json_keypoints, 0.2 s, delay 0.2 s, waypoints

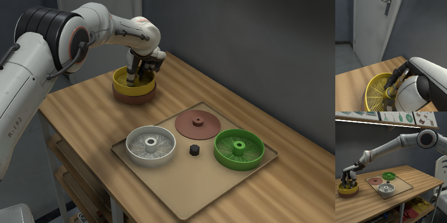R 592 673 807, -17 19 -97, 68 73 3, 24, tips 21 39 177, 34 83 178, 9 87 177, -14 61 79, -32 60 72. Camera 225 -346 1499, 35 71 -61, 91 -42 3
{"arm": {"points": [612.3, 649.7, 922.5, 577.2, 656.9, 805.9, 607.2, 689.4, 807.2], "thumb": [21.4, 39.5, 176.6], "index": [33.8, 83.0, 177.8], "middle": [8.9, 87.2, 177.1], "ring": [-14.3, 61.3, 79.3], "little": [-31.6, 59.6, 72.0]}}

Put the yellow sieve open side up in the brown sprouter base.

{"arm": {"points": [611.3, 650.4, 943.0, 572.8, 653.7, 826.3, 609.4, 693.5, 827.9], "thumb": [21.2, 33.9, 176.7], "index": [34.2, 89.3, 177.9], "middle": [8.9, 93.3, 177.0], "ring": [-14.4, 61.0, 80.2], "little": [-30.5, 59.5, 72.7]}}
